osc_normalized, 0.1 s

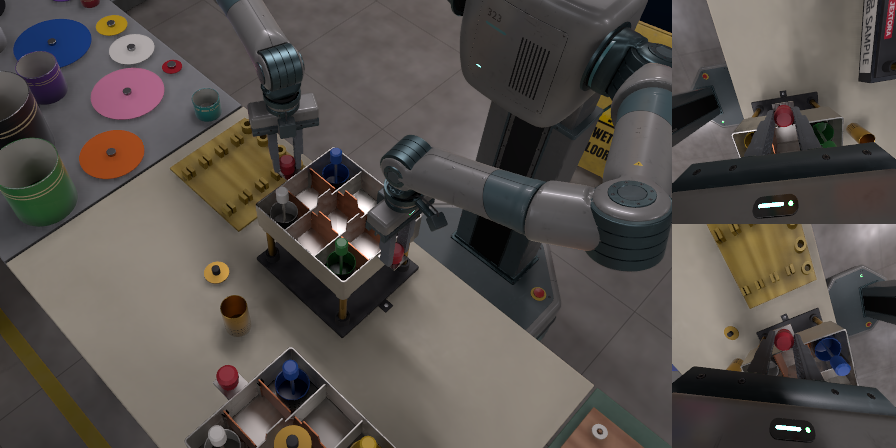R 519 -232 1026, 1 0 -100, -86 51 -1, 33. L 520 71 1024, 1 0 -100, 100 -1 1, 33. Base. Camera 1089 481 2111, -40 -40 -82, -71 70 1

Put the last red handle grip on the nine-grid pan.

[0.002, 0.001, -0.001, 0.000, 0.000, 0.000, 0.64, 0.002, 0.000, -0.001, 0.000, 0.000, 0.000, 0.64, 0.000, 0.000, 0.000]
